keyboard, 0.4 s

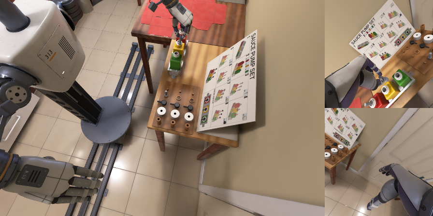R -229 432 14, 0 100 0, 97 0 -23, 96, tips 15 -12 123, 21 106 124, 4 106 125, -13 107 122, -28 104 102. L 68 565 611, 0 100 0, -88 0 47, 0, tips 15 -34 124, 16 -56 126, 7 -44 68, -10 -41 61, -22 -40 55. Base. Camera 1626, -3 92 40, 100 3 0

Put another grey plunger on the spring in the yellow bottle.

L> d1 f16 w35 x1
